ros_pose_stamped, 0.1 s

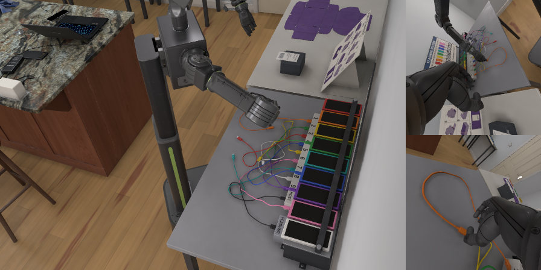R 379 -166 37, 14 -3 -99, 20 98 0, 13, tips 14 21 90, 14 58 91, 5 37 62, -8 34 55, -18 33 50. L 402 180 315, 34 -6 -94, 18 98 0, 15, tips 14 -20 91, 14 -59 92, 6 -37 62, -8 -34 56, -17 -33 50. Base. Camera -87 -1458 1370, 8 70 -71, 97 -22 -11
right_pose: {position: {x: 0.3791, y: -0.1663, z: 0.0368}, orientation: {x: 0.102, y: 0.992, z: -0.006, w: 0.071}}
right_gripper: {position: 0.0133}
right_thumb: {thumb_x: 0.0142, thumb_y: 0.0214, thumb_z: 0.0904}
right_index: {index_x: 0.0144, index_y: 0.0580, index_z: 0.0914}
right_middle: {middle_x: 0.0053, middle_y: 0.0368, middle_z: 0.0624}
right_ring: {ring_x: -0.0082, ring_y: 0.0343, ring_z: 0.0550}
right_little: {little_x: -0.0176, little_y: 0.0329, little_z: 0.0497}
left_pose: {position: {x: 0.4018, y: 0.1804, z: 0.3151}, orientation: {x: 0.087, y: 0.981, z: -0.015, w: 0.176}}
left_gripper: {position: 0.0152}
left_thumb: {thumb_x: 0.0141, thumb_y: -0.0198, thumb_z: 0.0907}
left_index: {index_x: 0.0140, index_y: -0.0588, index_z: 0.0915}
left_middle: {middle_x: 0.0055, middle_y: -0.0365, middle_z: 0.0619}
left_ring: {ring_x: -0.0080, ring_y: -0.0336, ring_z: 0.0555}
left_little: {little_x: -0.0174, little_y: -0.0329, little_z: 0.0501}
base: {forward: 0.0000, left: 0.0000, turn_left: 0.000}

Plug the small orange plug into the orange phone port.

right_pose: {position: {x: 0.3837, y: -0.1681, z: 0.0380}, orientation: {x: 0.106, y: 0.992, z: -0.007, w: 0.070}}
right_gripper: {position: 0.0137}
right_thumb: {thumb_x: 0.0143, thumb_y: 0.0213, thumb_z: 0.0904}
right_index: {index_x: 0.0138, index_y: 0.0583, index_z: 0.0911}
right_middle: {middle_x: 0.0053, middle_y: 0.0368, middle_z: 0.0625}
right_ring: {ring_x: -0.0082, ring_y: 0.0342, ring_z: 0.0546}
right_little: {little_x: -0.0170, little_y: 0.0327, little_z: 0.0493}
left_pose: {position: {x: 0.4007, y: 0.1804, z: 0.3156}, orientation: {x: 0.087, y: 0.981, z: -0.016, w: 0.175}}
left_gripper: {position: 0.0151}
left_thumb: {thumb_x: 0.0140, thumb_y: -0.0200, thumb_z: 0.0907}
left_index: {index_x: 0.0137, index_y: -0.0592, index_z: 0.0914}
left_middle: {middle_x: 0.0056, middle_y: -0.0365, middle_z: 0.0620}
left_ring: {ring_x: -0.0081, ring_y: -0.0337, ring_z: 0.0549}
left_little: {little_x: -0.0177, little_y: -0.0329, little_z: 0.0496}
base: {forward: 0.0001, left: -0.0001, turn_left: 0.000}
